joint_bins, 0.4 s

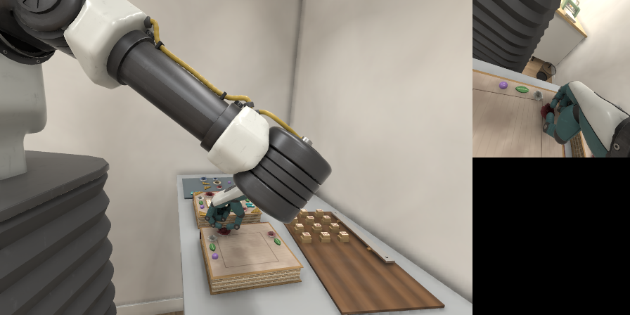R joints -13 57 108 91 -78 -77, 299 -348 48, 0 0 -100, 4 100 1, 3, tips 18 33 106, 19 58 107, 6 44 73, -10 40 65, -21 39 59. Torso joints 462. Base. Camera -314 -436 398, 97 10 -23, 12 -99 5

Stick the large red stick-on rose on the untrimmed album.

129 123 125 125 125 125 3 128 131 128 128 128 128 128 128 127 128 128 127 128 128 128 128 128 128 128
